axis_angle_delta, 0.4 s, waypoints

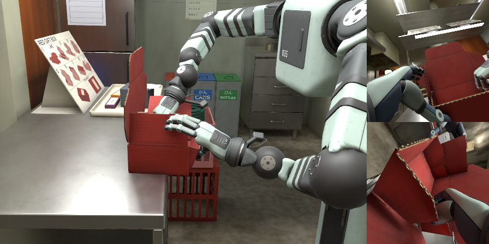R 437 -160 874, 37 -8 -93, 40 91 8, 0, tips 13 35 103, 18 45 105, 4 42 104, -10 41 100. L 385 43 944, 62 -69 -38, -61 -12 -78, 81, tips 13 19 98, 17 -100 97, 4 -101 97, -11 -98 97. Base. Camera 499 829 1244, -13 -94 -31, -99 13 2

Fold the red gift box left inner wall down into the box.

right position: 0.1 -0.1 -0.3; rotation: -0.16 0.86 0.48 0.5; thumb: -0.1 2.7 -1.5; index: -0.3 -2.4 -1.5; middle: 0.0 -0.8 -0.5; ring: 0.0 0.0 0.0
left position: 0.5 -0.1 0.1; rotation: -0.18 -0.73 0.66 3.9; thumb: 0.0 -0.3 0.1; index: 0.1 0.1 0.1; middle: 0.0 0.2 0.2; ring: 0.0 0.2 0.1
base: 0.0 0.0 0.0
